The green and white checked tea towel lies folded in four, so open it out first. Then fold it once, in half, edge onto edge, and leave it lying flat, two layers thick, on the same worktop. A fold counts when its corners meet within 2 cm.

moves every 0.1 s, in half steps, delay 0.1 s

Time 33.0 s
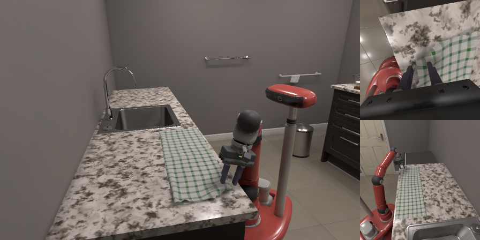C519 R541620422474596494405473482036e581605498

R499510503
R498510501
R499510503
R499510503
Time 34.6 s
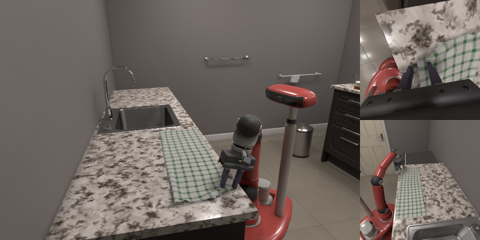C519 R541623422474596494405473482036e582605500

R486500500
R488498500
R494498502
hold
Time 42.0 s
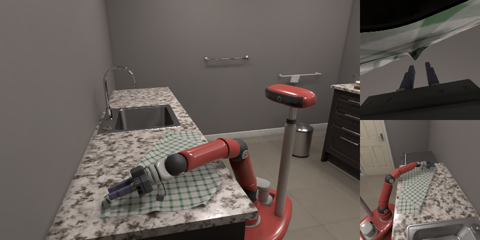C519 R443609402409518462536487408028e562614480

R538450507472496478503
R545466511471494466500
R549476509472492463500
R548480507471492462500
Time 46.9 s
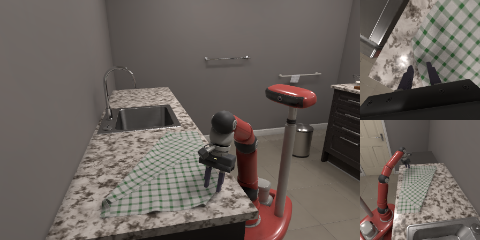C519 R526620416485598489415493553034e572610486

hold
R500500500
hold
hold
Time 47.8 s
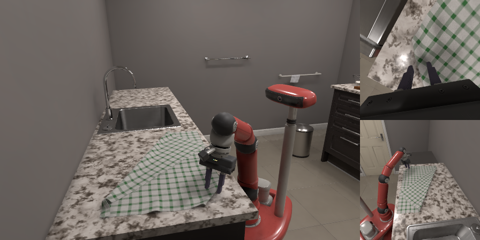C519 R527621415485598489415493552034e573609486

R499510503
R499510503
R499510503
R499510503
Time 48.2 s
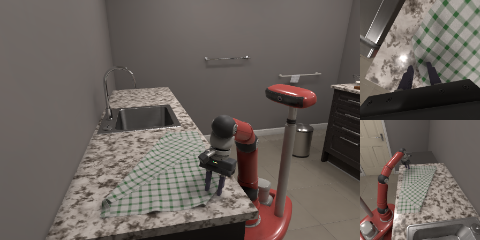C519 R527624415485598489415493553034e574609488

R499510503
R499498503
hold
hold
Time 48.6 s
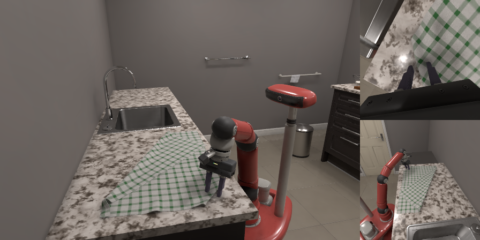C519 R527624415485598489415493553034e574609488

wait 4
R499500503
hold
R496500505
R491500508500500500466
R488500510
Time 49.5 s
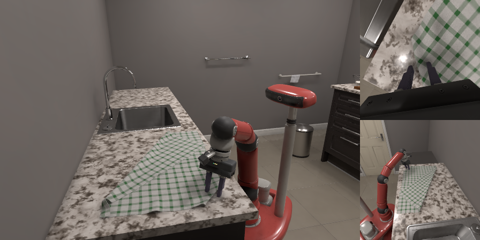C519 R527624415485598489415493552034e574608488

R487500509
hold
hold
hold
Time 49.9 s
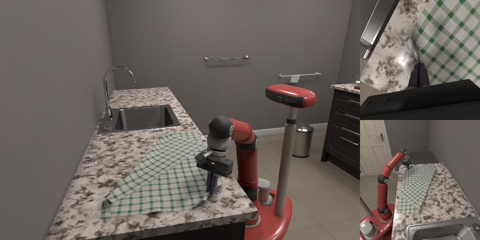C519 R525624417485598489415493553002e573609488

R499500503
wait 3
R496458505481500507500
R488416508465498516500
R487390513455498519500
R487400509460498519500
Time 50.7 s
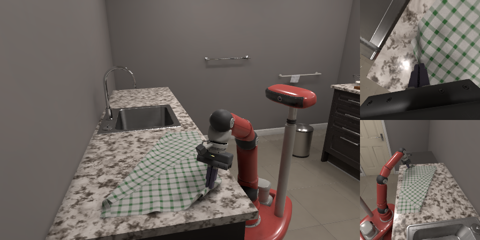C519 R523613417479594474415496553002e576606495

R492436505473498513500
hold
R498498501
hold
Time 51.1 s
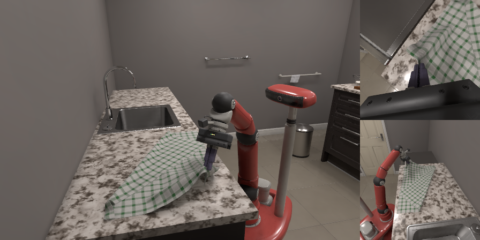C519 R522603418472587459415498553002e577605499

hold
hold
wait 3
R499508503494500483500
R498520504487498465500
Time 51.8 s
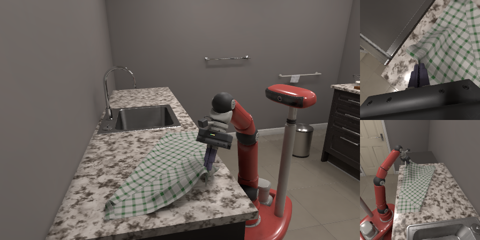C519 R522603418472587459415498553002e577605499

R494526506485498458500
R497528507485496458500
R499528506485496458500
R498530504486496457500
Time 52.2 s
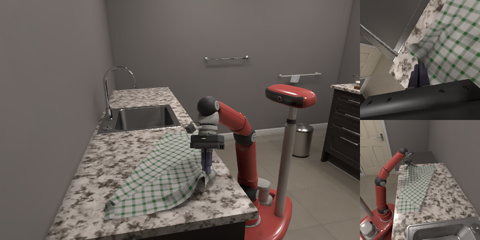C519 R521608419497587451417526550002e574606499

R499534503491494456500
R504538502493490457500
R513538501495488463500
R521534499498490471500
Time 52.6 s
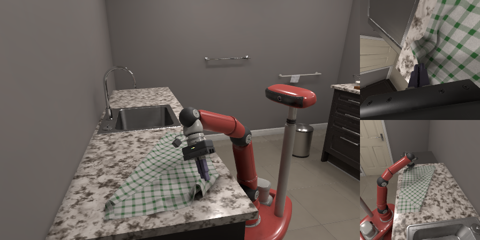C519 R522616419529578445429556543002e568607498

R534526494501492480500
R546520490504494488500
R553510487504496495500
R552504488
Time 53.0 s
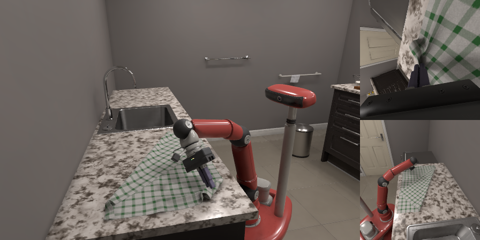C519 R528621417541574447435564540002e569607499

R533500493500498500500
hold
hold
hold
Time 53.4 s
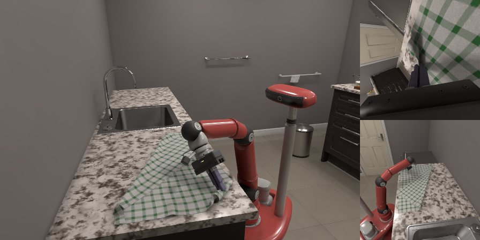C519 R535622415542575449435564540002e572606500

R499464503495506503500
R498430504488512508500
R495422508487514509500
R489440509487512506500
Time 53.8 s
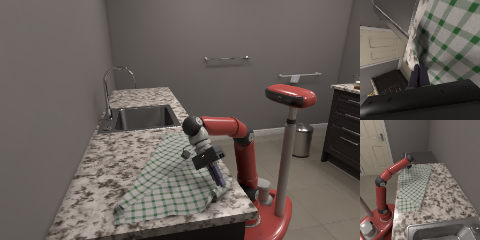C519 R535613416537573443434564540002e573605502

R485482510494504502500
R482522512502498499500
R475542516510494501500
R469540522515494505500
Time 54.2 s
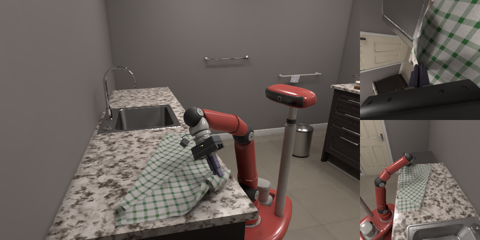C519 R532610417534572440434564540002e573605502

R467536526517494508500
R466534524516494511500
R464532526521494518500
R466528524524494523500
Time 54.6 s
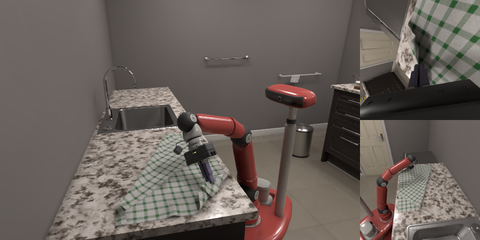C519 R524620422532582452428554544002e569607498

R479516516516496518500
R493504507
hold
hold
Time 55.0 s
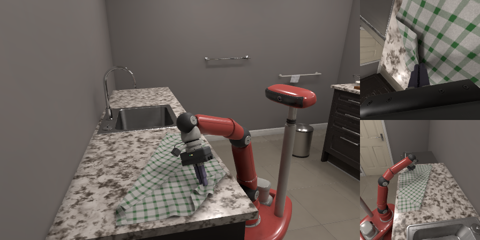C519 R520623425524589460422542547002e568607497

hold
hold
hold
R501500502
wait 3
R501494502500500500518
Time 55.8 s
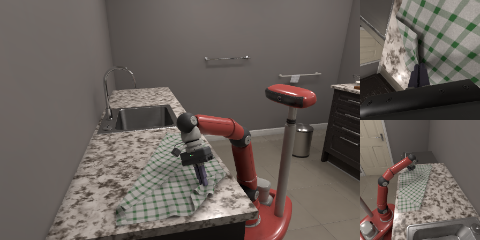C519 R520623424524589460423542547002e568607497

R501490502
hold
R498492504499502503505
R495470510501504516500
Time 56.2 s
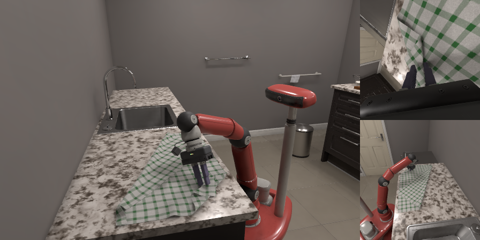C519 R520622424524589460423542547025e568607497

R493446514504506533504
R502450499509504540500
R513470472513502539503
R521490455517502537500
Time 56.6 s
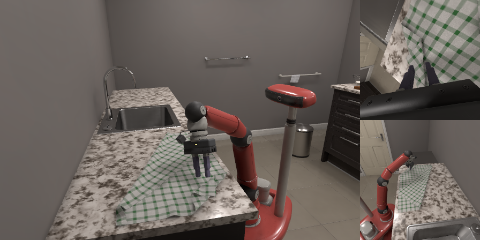C519 R520613425503593464417522551032e571607495

R525498453521500536500
R527508461525500531500
R525514469528500525500
R516510485520500516500
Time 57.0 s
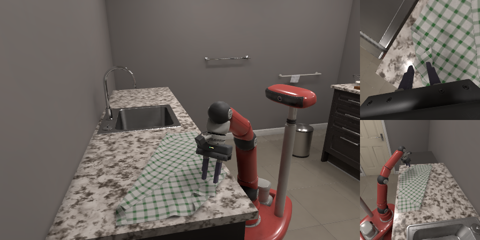C519 R525613416482596477415496552032e573608489

R505502497508500505503
hold
hold
hold
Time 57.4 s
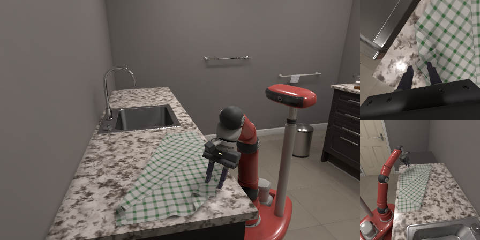C519 R527615414475596485416486552035e574610485

hold
R477500531490500495480
R454502558482500488471
R439508572485500484500
R439522556496500486486
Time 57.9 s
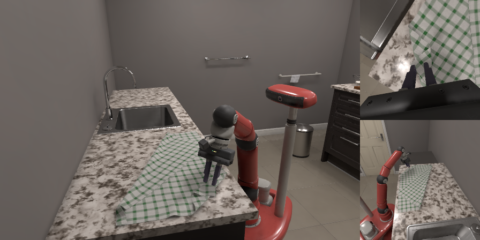C519 R521615421481596478415495552007e574607494

R454536536505500490500
R478542517509500492500
R507530496507500496500
R528516480503500498500
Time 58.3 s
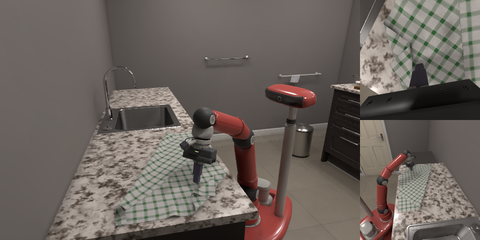C519 R513623427488598481415500552000e572607495

R544504472
R545500471
R546498468
R543498470
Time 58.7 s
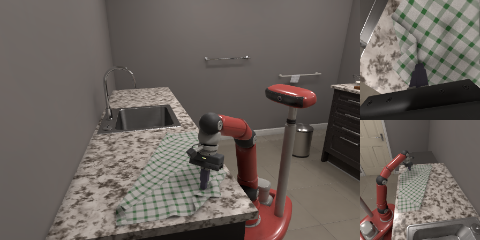C519 R521624422489598482415500552000e574607494

R526498481
R509498496
hold
hold
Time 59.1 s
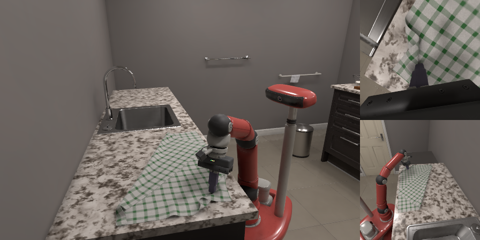C519 R526624417488598482415499552000e575607493

hold
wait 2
R515480490
R534468478
R543486467
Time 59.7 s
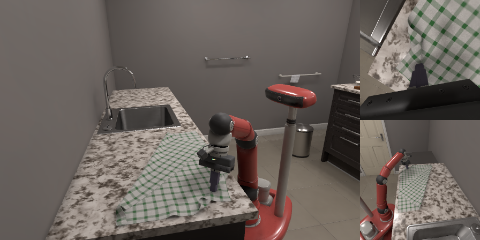C519 R529621416489598482415500552000e575607492

R540512467
R524516478
hold
R499498503499500498500
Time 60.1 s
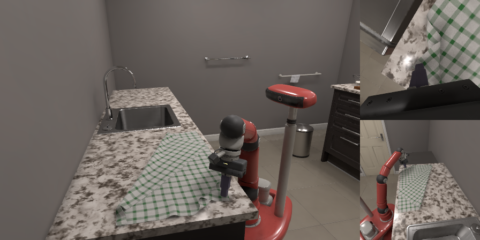C519 R535623410488598482415499552000e576608489

hold
hold
hold
R499502503
R499506503
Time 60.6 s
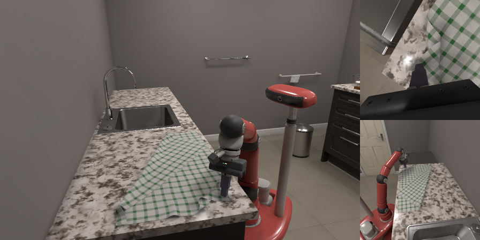C519 R535623410489598482415500552000e576608489

R499508503
R499508503
R499508503
R499508503
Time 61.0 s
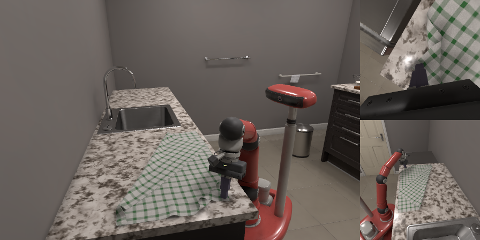C519 R535624410489598482415500552000e576608490

R499498503
hold
R498500501
hold
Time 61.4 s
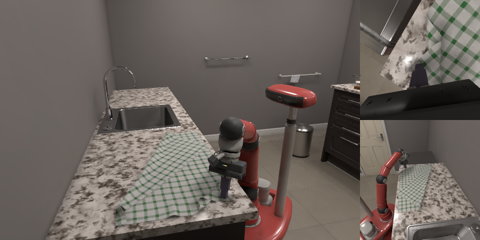C519 R535624410489598482415500552000e576608490

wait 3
R503502501
R517502494
R535502487
R546502482
R546502482
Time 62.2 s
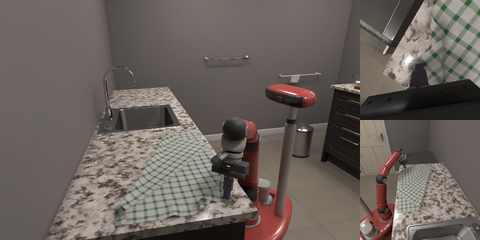C519 R540624408489598482415500552000e578608489

R546502482
R544502484
R528502489
R509496499499500498510
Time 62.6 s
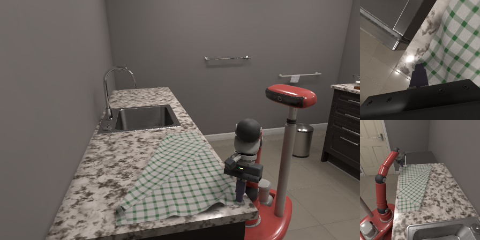C519 R549624404489598482415500552000e579608488

R496470517491498501508
R492440536482498502512
R489432560479504501500
R483450573484510501510
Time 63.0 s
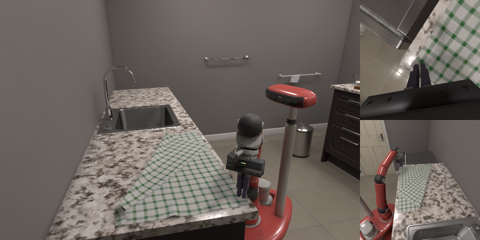C519 R549619407489596476414503551007e580607492

R481470586491514501500
R480480594496518500504
R479484597498520501500
R478486595498522501505
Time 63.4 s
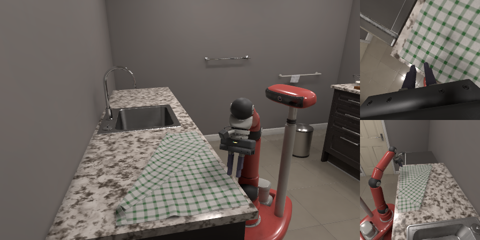C519 R544611427485594470421507561021e585603512

R480486594500522500500
R479486597500522500504
R479486597500520500500
R480488591500518500500
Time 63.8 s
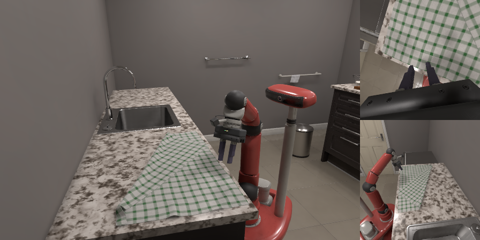C519 R540608444480594472430507571030e589603521

R487492558500512500500
R495496522
hold
R497500499
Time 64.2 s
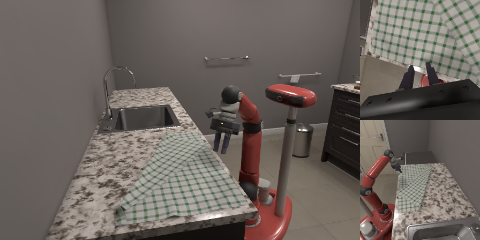C519 R538606456478594473436507577030e592604528

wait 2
R498500501
hold
R497500499
hold
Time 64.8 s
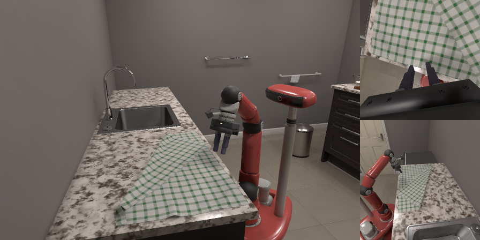C519 R538607456478594473436507577030e592604528

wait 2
R499500503
R498500504500502500500
R495500508500504500500
R493500512500506500500
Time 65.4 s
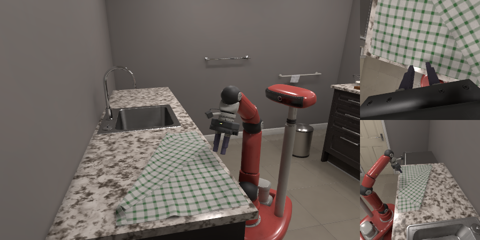C519 R537607456478594473437507577030e592604528

R489500516500508500500
R487502520499510498500e509500499
R484504522501510497500e514500496
R484504527502512499500e514500496
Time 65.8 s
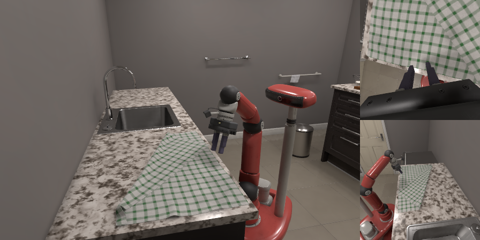C519 R536607459477594474441507580030e593604528

R483502530502516499500e514500496
R482502535502518499500e517500496
R481504536502518499500e517500494
R480506539501520497500e517502494
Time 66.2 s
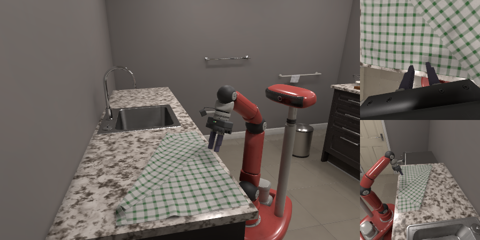C519 R532608465475594478450507586030e596604528

R480506544501522497500e518502491
R482506545503524498500e521502489
R483506547503524498500e522500486
R484508546502526496500e521500484
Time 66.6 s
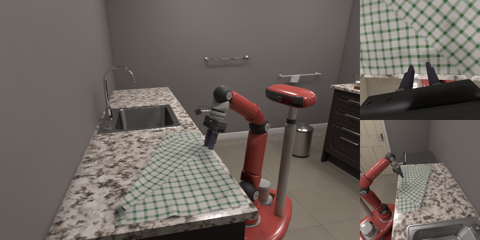C519 R528609475473595484466506594030e601604525

R485510547502526496500e521502481
R486510549503526498500e519504478
R488508551503528498500e520504475
R489508550502528496500e516502473
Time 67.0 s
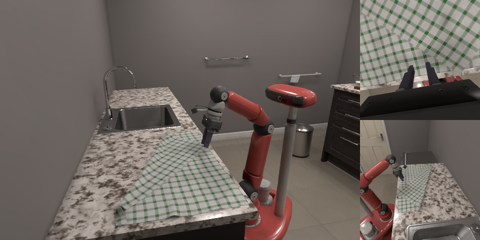C519 R525611485473596491485505599030e605605521

R491510549502528496500e515502471
R491512546502528496500e511502469
R493512545502528496500e508502469
R493512545502526496500e506502468
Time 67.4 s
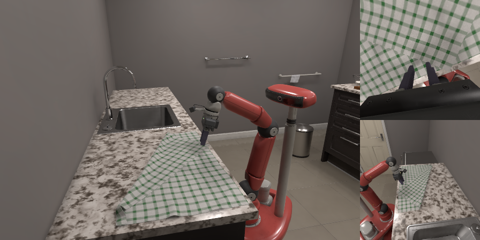C519 R523613495474597498506504600030e608605514

R497512543502526496500e503502467
R497512540502526496500e501502468
R497512540501524494500e498502468
R498512537501524494500e495500470
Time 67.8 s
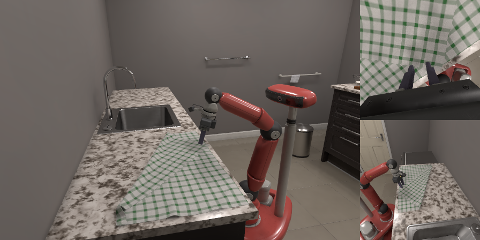C519 R523616503477597504525502597030e608606508

R498510534502522496500e493502471
R499510532502520496500e493502474
R501510531502520496500e492502477
R500510526501518494500e491500479
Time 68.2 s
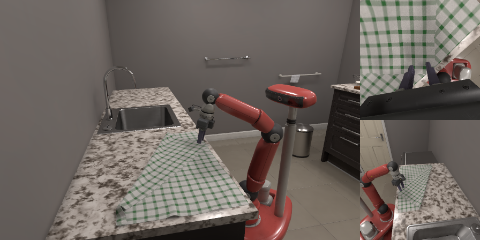C519 R522618509481598507538500593030e607606503

R501508523501514497500e491502479
R499506520501512497500e492502484
R499506517501512497500e493502485
R498506516501510497500e494500490
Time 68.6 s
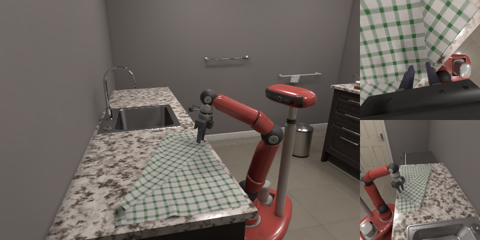C519 R523620515485598510549498587030e605606498

R500504512e497500492
R500502507500504500500e497500495
hold
hold
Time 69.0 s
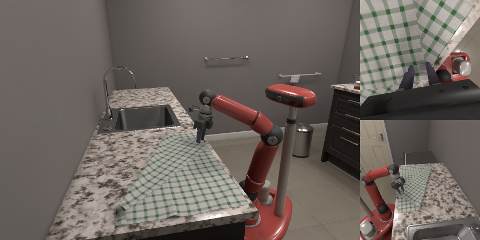C519 R523621517486598511553498585030e605607497

hold
R498502501500500500508
R498506501
R498510501
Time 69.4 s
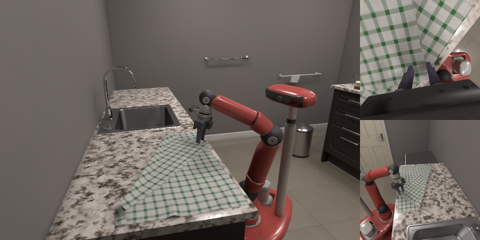C519 R523621517486598511553498585038e605607497

R500512500
R501512502
R499512503
R498512501
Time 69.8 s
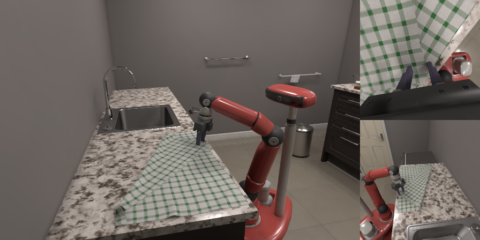C519 R523624517486598511553498585038e606607497

R498510501
R498500501
hold
hold
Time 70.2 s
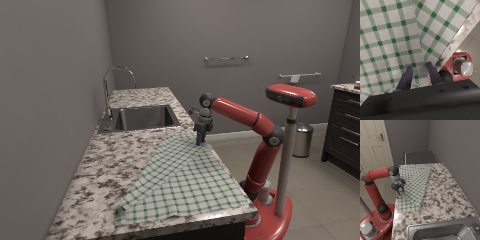C519 R523624516486598511553498585038e607607496

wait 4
R498502501
R496502498
R493502493500500500462
R491502489
R491502489
